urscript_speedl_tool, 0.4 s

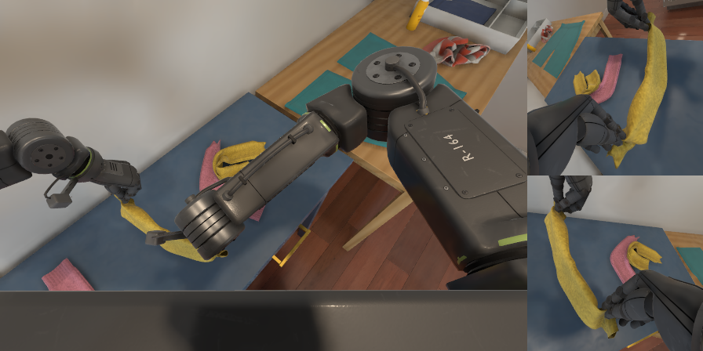R -109 506 134, -14 93 -35, -4 35 94, 0, tips 13 37 105, 23 42 105, 4 41 107, -11 38 102, -24 40 92. L -308 506 231, -30 94 -15, -85 -34 -41, 0, tips 8 -37 105, 17 -37 104, 3 -45 107, -10 -38 103, -23 -39 92. Base. Head 0 60. Camera 776, 0 87 50, 100 0 0

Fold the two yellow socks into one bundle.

speedl(in_tool([-0.004, 0.061, 0.112, 0.01, 0.06, 0.10]), a=5) # right
rq_move(255) # right
set_thumb([0.000, 0.000, 0.000]) # right
set_index([0.000, 0.000, 0.000]) # right
set_middle([0.000, 0.000, 0.000]) # right
set_ring([0.000, 0.000, 0.000]) # right
set_little([0.000, 0.000, 0.000]) # right
speedl(in_tool([-0.034, -0.054, 0.116, -0.01, -0.03, 0.08]), a=5) # left
rq_move(255) # left
set_thumb([0.000, 0.000, 0.000]) # left
set_index([0.000, 0.000, 0.000]) # left
set_middle([0.000, 0.000, 0.000]) # left
set_ring([0.000, 0.000, 0.000]) # left
set_little([0.000, 0.000, 0.000]) # left
set_base([0.000, 0.000, 0.000])
set_head([0.00, 0.00])
